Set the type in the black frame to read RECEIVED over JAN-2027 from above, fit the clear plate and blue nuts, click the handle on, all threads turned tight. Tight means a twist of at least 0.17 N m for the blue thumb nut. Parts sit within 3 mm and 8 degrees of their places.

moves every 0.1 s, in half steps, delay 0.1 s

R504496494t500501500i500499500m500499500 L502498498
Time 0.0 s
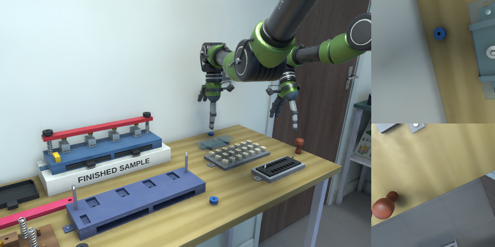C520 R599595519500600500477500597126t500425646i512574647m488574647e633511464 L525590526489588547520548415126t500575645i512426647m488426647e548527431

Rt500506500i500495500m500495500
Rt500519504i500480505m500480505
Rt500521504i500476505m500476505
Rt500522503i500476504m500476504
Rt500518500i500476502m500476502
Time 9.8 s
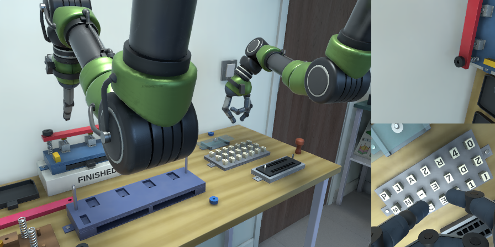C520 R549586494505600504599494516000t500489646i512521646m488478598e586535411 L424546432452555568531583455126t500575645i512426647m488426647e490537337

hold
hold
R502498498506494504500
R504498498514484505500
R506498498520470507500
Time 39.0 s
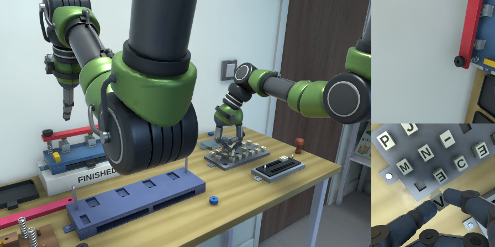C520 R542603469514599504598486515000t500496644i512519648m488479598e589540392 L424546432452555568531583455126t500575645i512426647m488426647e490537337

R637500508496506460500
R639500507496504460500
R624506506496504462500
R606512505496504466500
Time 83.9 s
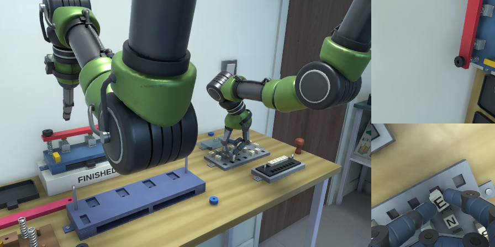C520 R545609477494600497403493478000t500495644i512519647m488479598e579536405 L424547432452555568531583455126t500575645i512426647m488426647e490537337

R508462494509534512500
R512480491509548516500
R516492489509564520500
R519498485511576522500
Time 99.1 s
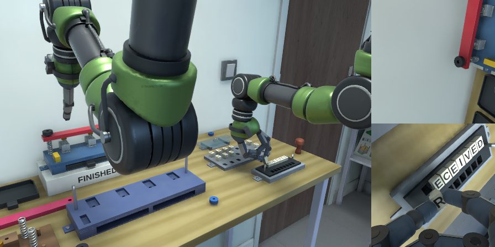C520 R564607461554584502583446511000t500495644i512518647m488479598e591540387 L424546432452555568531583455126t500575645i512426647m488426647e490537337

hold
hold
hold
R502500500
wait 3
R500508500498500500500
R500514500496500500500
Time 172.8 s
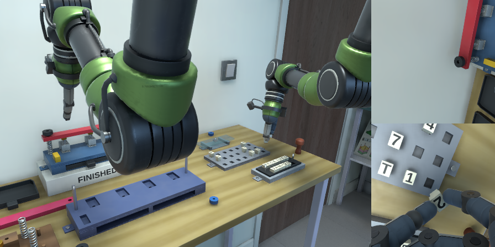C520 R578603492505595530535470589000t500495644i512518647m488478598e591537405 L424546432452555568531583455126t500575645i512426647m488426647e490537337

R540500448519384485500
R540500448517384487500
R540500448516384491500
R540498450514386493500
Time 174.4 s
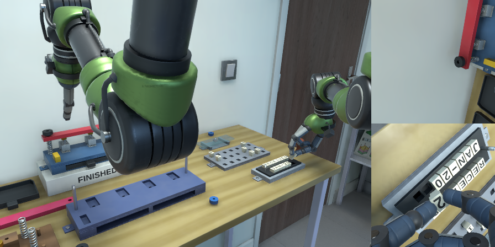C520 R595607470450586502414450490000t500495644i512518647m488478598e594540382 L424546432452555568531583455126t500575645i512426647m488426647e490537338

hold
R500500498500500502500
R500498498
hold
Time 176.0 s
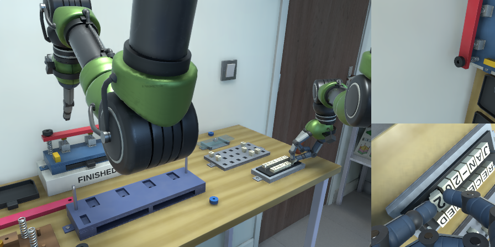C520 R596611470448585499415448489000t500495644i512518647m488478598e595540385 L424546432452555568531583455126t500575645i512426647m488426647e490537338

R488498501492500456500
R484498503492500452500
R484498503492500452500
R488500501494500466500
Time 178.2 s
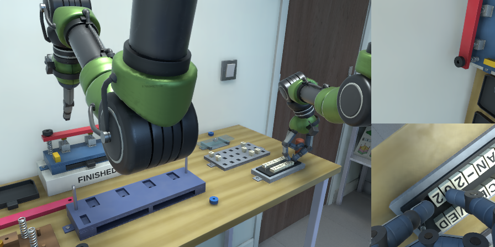C520 R594610471481598493402481492000t500492645i512521647m488478598e594540387 L424546432452555568531583455126t500575645i512426647m488426647e490537337

R484468509500498498500
R465478528500498496500
R444488545502496494500
R419496564502496492500
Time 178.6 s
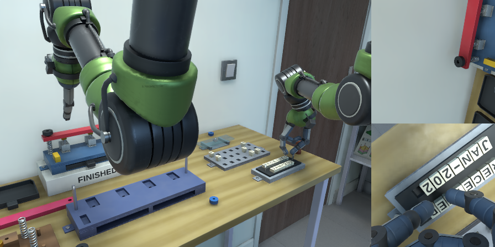C520 R590605473483598493402482491000t500492645i512521647m488478598e594540389 L424546432452555568531584455126t500575645i512426647m488426647e490537337

R404498577504494490500
R394498583504494490500
R394498583504494490500
R400504577504496490500
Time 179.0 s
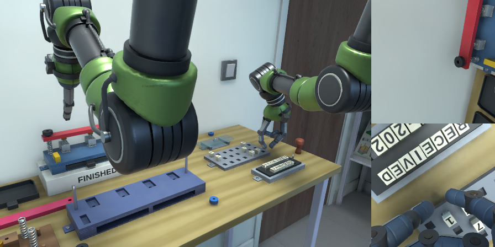C520 R575605486489599494401488487000t500492645i512521647m488478598e589538402 L424546432452555568531583455126t500575645i512426647m488426647e490537338

R413514566504496492500
R436524547
R459528530502498496500
R481520513
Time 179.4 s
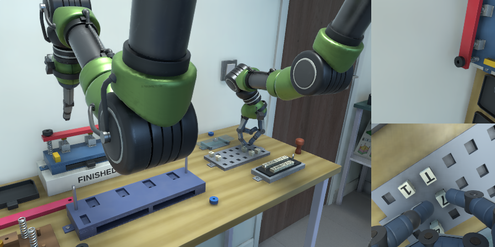C520 R561608497494600495401493485000t500492645i512521647m488478598e580532417 L424547432452555568531583455126t500575645i512426647m488426647e490537337

hold
hold
hold
hold
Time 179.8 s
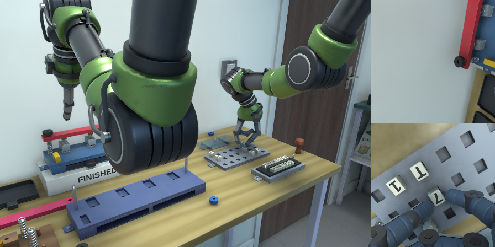C520 R559610498495600495401494485000t500492645i512521647m488478598e578530421 L424546432452555568531583455126t500575645i512426647m488426647e490537337

hold
R502504500
R504508500500498500500
R504512500
R502514498
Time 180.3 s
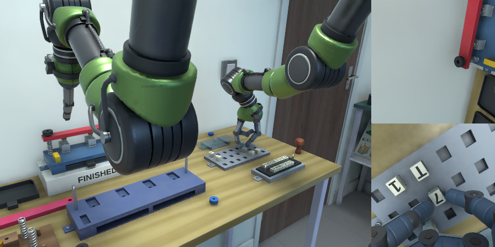C520 R560611498495600496401494485000t500492645i512521647m488478598e578530421 L424546432452555568531583455126t500575645i512426647m488426647e490537337

R502512498
R500508498
hold
hold
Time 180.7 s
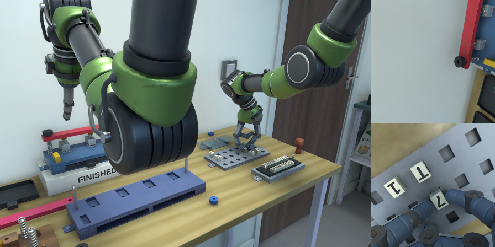C520 R560613498495600495401494484000t500492645i512521647m488478598e577529422 L424546432452555568531583455126t500575645i512426647m488426647e490537337

hold
Rt500503499i500497500
hold
Ri500497500
Rt500503499i500496500
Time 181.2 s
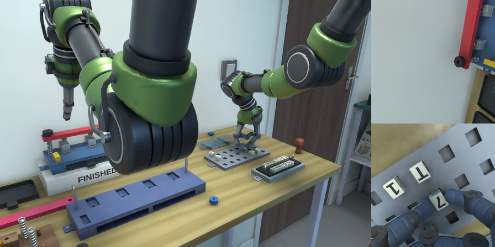C520 R560613498495600495401494484000t500494644i512520647m488478598e577529422 L424546432452555568531583455126t500575645i512426647m488426647e490537337

Rt500504498i500495500
Rt500505497i500493499
Rt500505496i500492497
Rt500505496i500491496
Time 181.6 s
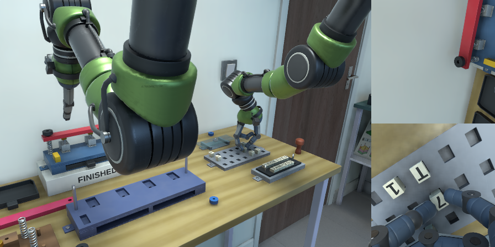C520 R560613498495600495401494484000t500495644i512519648m488478598e577529422 L424546432452555568531583455126t500575645i512426647m488426647e490537337

Ri500490495
hold
hold
hold
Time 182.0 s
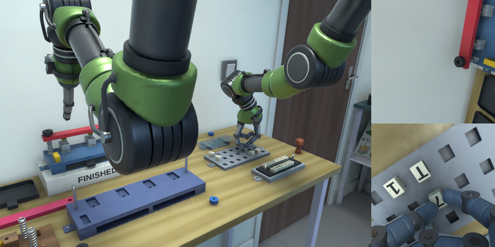C520 R560613498495600496401494484000t500497641i512517646m488478598e577529422 L424546432452555568531583455126t500575645i512426647m488426647e490537337

Rt500496505i500502502
Rt500494507i500504503
R500488496i500505504
R502466494t500493506i500502501
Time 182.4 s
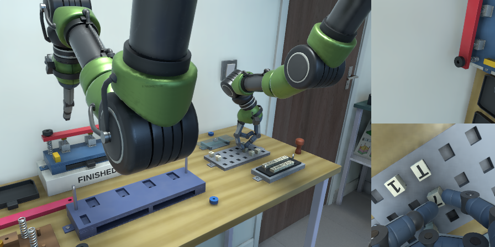C520 R560613499495600496401494484000t500496643i512518647m488478598e577529422 L424546432452555568531583455126t500575645i512426647m488426647e490537337

R506450492500500502500t500496503i500499499
R514440489500500506500t500501498i500497498
R533450476501502514500t500505495
R560468459501504522500t500505495
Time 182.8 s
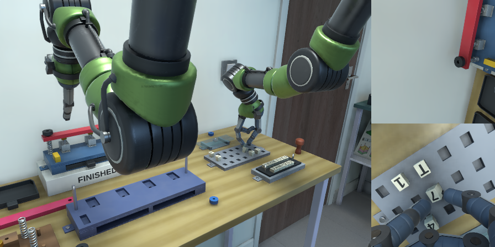C520 R560606498494600496401493484000t500490648i512519647m488479598e579531419 L424547432452555568531583455126t500575645i512426647m488426647e490537337

R587484442501504530500
R611494427502504536500
R624498418502506540500t500501500
R630500414504506540500
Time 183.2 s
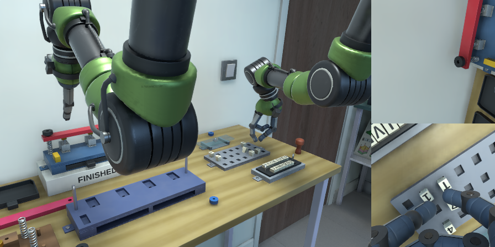C520 R572602490479598497403478486000t500495644i512518647m488478598e588537406 L424546432452555568531583455126t500575645i512426647m488426647e490537337

R620502418504506538500
R607510427504506534500
R579516444503504528500
R552524463503504520500
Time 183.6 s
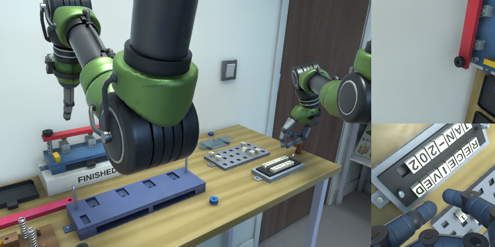C520 R592603477457590499410457489000t500495644i512518647m488478598e595540389 L424546432452555568531584455126t500575645i512426647m488426647e490537337

R527524481
R512516491
hold
hold
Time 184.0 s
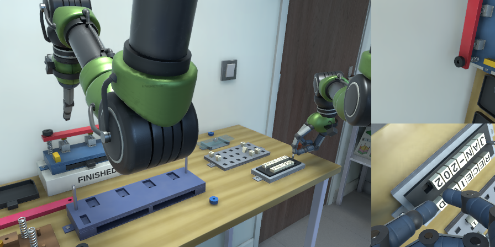C520 R599606473449586501414450490000t500495644i512518647m488478598e595540386 L424546432452555568531583455126t500575645i512426647m488426647e490537338

hold
R500496498
R500492498
R494490502500498496500
R482490509500498492500
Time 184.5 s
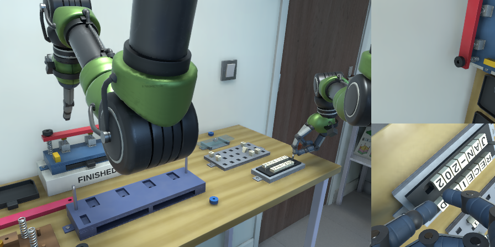C520 R599606473449586501414450490000t500495644i512518647m488479598e595540386 L424546432452555568531583455126t500575645i512426647m488426647e490537338

R457492526499498484500
R432494541497496476500
R405494559497496470500
R387496569496494464500
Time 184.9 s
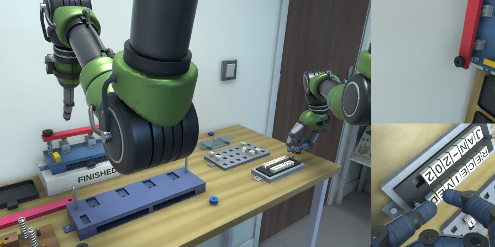C520 R593605476456590500411456489000t500495644i512518647m488478598e595540388 L424546432452555568531583455126t500575645i512426647m488426647e490537338

R378496578498494462500
R374498580498494462500
R383506574498496464500
R397514561498496468500
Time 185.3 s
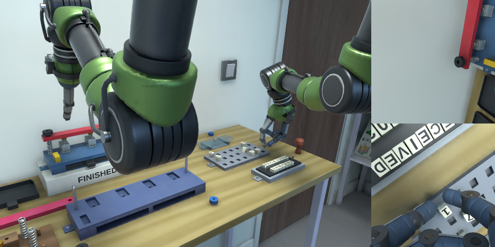C520 R575605488476597497404476487000t500495644i512518647m488478598e589537404 L424546432452555568531583455126t500575645i512426647m488426647e490537338

R426522542501496474500
R453526526501498482500
R477520511
hold
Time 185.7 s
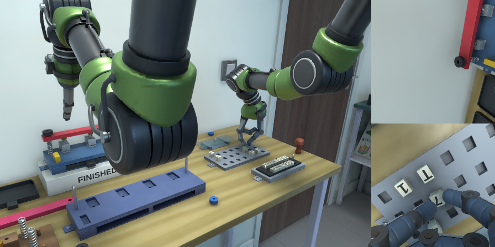C520 R561609497493600496401492485000t500495644i512518647m488479598e579531419 L424547432452555568531583455126t500575645i512426647m488426647e490537337

hold
hold
hold
hold
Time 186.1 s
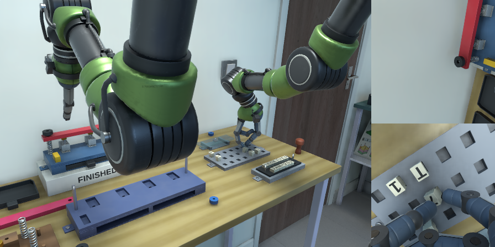C520 R559610498494600496401494485000t500495644i512518647m488479598e578530420 L424546432452555568531583455126t500575645i512426647m488426647e491537337

Rt500497501i500503500
hold
hold
hold
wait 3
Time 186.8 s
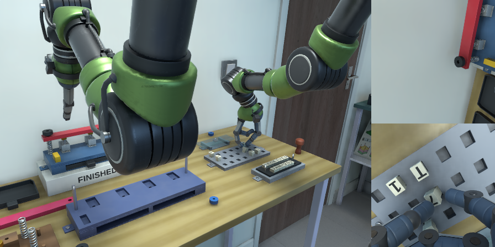C520 R559610498494600496401494485000t500493645i512521647m488478598e578530420 L424546432452555568531583455126t500575645i512426647m488426647e490537337

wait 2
R502486498502506500500
R502476498506514502500
R502476496508530504500
R500482496508544506500
R500492494508560508500
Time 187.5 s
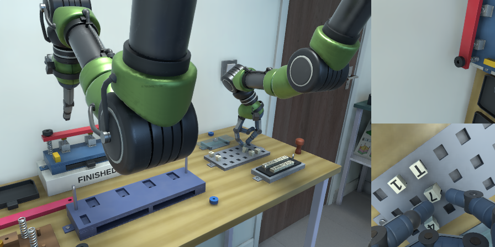C520 R560608498493600499401493492000t500493645i512521647m488478598e579531419 L424546432452555568531583455126t500575645i512426647m488426647e490537337

R500496494508570510500
R500498492511580512500
R500498492509590514500
R500498492509598516500
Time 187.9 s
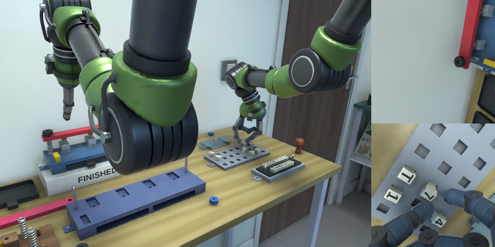C520 R559607498489599508405487528000t500493645i512521647m488478598e580531419 L424546432452555568531583455126t500575645i512426647m488426647e490537337

R498498492507604518500
R498498492503608520500
R498498492499612522500
R498498492495614520500
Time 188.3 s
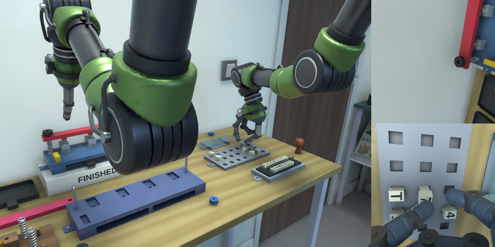C520 R559607497488597519437477574000t500493645i512521647m488478598e582532418 L424546432452555568531583455126t500575645i512426647m488426647e490537337

R498498492491616520500
R498498492487618517500
R498498492483618517500
R496498492483614515500
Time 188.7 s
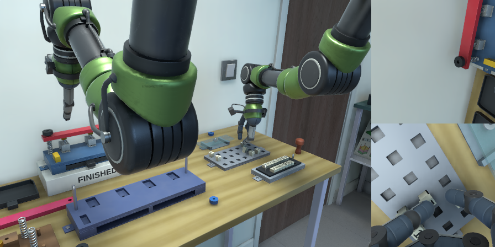C520 R558607496491597523499477597000t500493645i512521647m488478598e585532418 L424546432452555568531583455126t500575645i512426647m488426647e490537337

R496498492483612513500
R496498492484606509500
R498498494484602507500
R498498494486594505500
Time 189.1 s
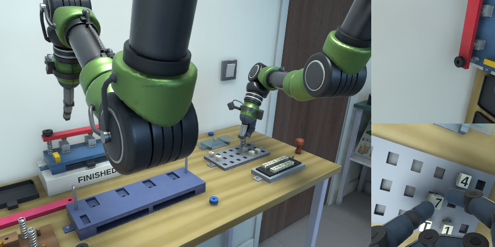C520 R557607495497598518559487579000t500493645i512521647m488478598e587533416 L424546432452555568531583455126t500575645i512426647m488426647e490537337

R498498494488588503500
R498502496490578500500
R498508496490566500500
R498514496492552500500
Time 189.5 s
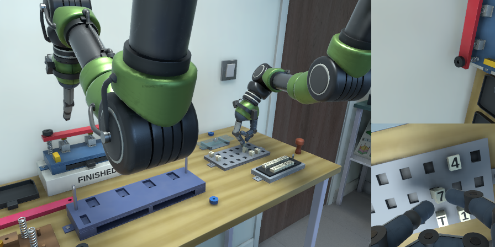C520 R557607495503599510591493540000t500493645i512521647m488478598e588535412 L424546432452555568531583455126t500575645i512426647m488426647e490537337

R498520498494538498500
R500516498496522498500
hold
hold
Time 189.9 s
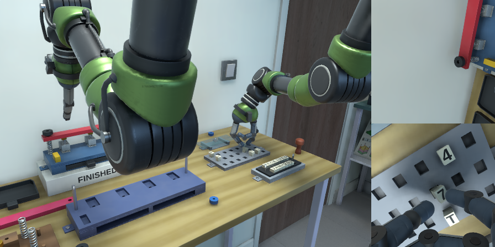C520 R557610494505600504598494516000t500493645i512521647m488478598e588535412 L424546432452555568531583455126t500575645i512426647m488426647e490537337

hold
R502504498
R502508498
R502510498
